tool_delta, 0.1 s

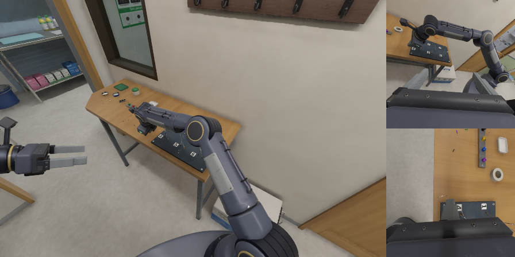R -245 617 614, -17 90 39, 46 -28 84, 0. L -333 377 275, 79 45 42, 60 -44 -67, 110. Camera 1557, 0 70 71, 100 0 0

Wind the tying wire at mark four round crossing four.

R492490494502498481500 L500500500500500500500
